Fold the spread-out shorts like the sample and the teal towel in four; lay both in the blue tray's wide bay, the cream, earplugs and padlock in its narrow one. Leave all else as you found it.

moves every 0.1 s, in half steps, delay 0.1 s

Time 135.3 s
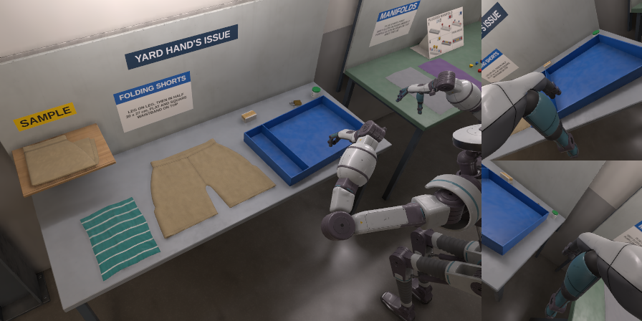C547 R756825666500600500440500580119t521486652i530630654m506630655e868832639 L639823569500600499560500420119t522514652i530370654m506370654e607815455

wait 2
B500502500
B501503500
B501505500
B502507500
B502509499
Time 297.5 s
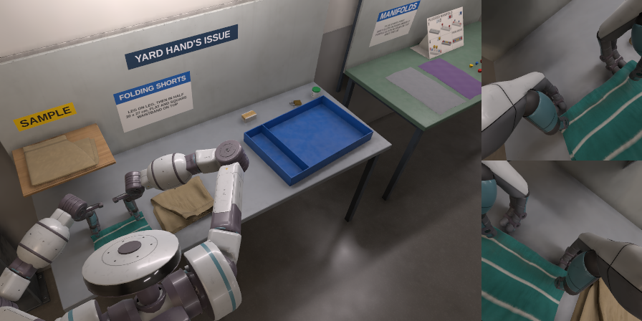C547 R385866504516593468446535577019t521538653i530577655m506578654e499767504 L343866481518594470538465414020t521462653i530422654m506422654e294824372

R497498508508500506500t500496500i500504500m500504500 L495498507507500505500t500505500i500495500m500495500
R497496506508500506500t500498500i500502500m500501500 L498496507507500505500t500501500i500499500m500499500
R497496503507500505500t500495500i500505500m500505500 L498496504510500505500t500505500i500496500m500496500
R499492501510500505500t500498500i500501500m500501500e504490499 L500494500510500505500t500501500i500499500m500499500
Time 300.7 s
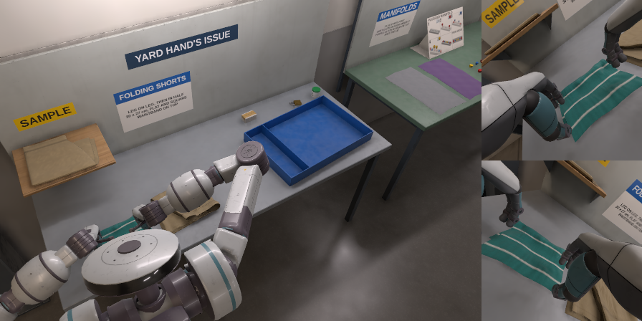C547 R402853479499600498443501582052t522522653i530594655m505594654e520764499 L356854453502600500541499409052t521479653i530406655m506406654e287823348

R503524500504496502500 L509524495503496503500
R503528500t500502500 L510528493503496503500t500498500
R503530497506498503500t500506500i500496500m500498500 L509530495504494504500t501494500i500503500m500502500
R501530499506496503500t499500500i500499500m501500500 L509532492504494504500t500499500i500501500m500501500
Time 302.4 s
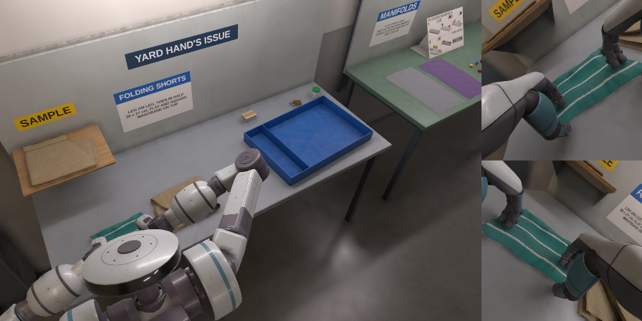C547 R403869478495600507438492578047t521525653i530592655m506592654e519775500 L361869450496600506550508414046t521475653i530409655m506409654e292833346

R500508500 L500508500
R500508500 L500508500
R500508500 L500508500
R500508500 L500508500
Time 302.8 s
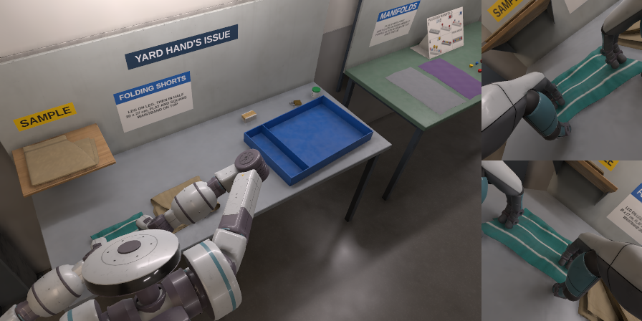C547 R403870478495600507438492578046t521525653i530592655m506592654e519776500 L361870450496600506550508414046t521475653i530409655m506409654e292833345

hold
L499506501
hold
Rt500500501i500498500m500499500 L499506501501498501500t500499500i500502500m500502500
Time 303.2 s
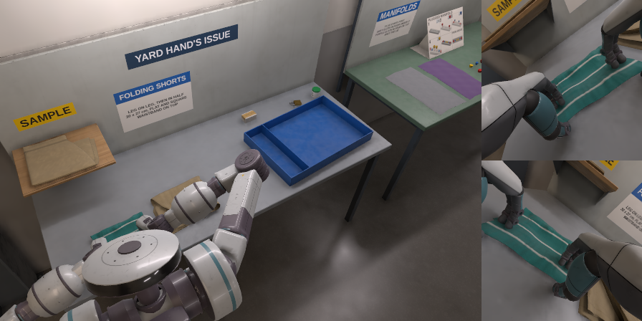C547 R403870478495600506438492578046t521525653i530592655m506592654e519776500 L361870450496600506550507414045t521475653i530409655m506409654e292833345

R500506503t500502500 L498506504t500498500m500501500
R498506504503500500500t501509499i500494499m500497499 Lt501491499i500506499m500503499
Rt502520496i500487497m500493498 L497508506503500503500t502481496i500512497m500506498
R497506506t502523495i500486497m500492498 L494506505t502478495i500514497m500507498
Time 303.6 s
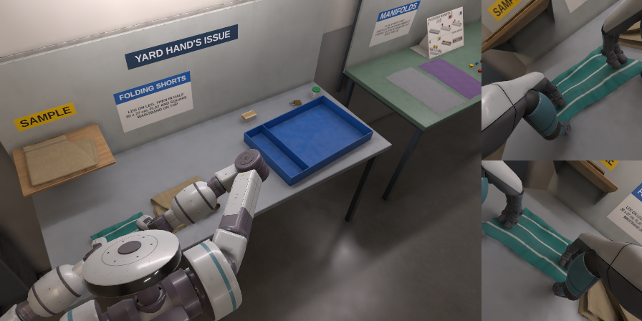C547 R403870479496600507438492578039t521529653i530587654m506590654e519776500 L361871450496600506550508414038t521471653i530413654m506411654e292834346

R497504506503500503500t502525493i500484496m500490498 Lt502475493i500516496m500509498
Rt501514496i500490498m500492499 L496502504503500503500t501485496m500507499
R499502501t500503500i500496500m500495500 Lt500494499i500505499m500506500
R497504503503500500500t498480507i500511504m500504503 L498504504t498519507i500489505m500496503
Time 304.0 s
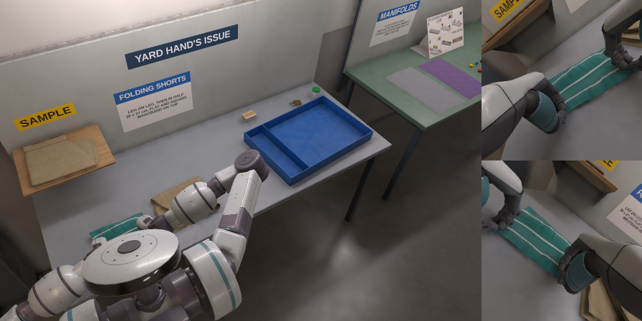C547 R402871479495600508438490578000t524554647i530571651m506578652e519777500 L360871451494600508550510414000t523446647i530430650m506421652e292834345

R497508506t498483506i500510504m500505503 L498506504503500500500t498518506i500489504m500495502
R497508506501500501500i500507503m500502502 L497508506t499514505i500492503m500498502
R500512503501500501500t499489503m500498500 L497512503501500501500t499510503i500499500m500502500
R500510503t499492503i500499500m500498500 L497512503t499507503m500501500
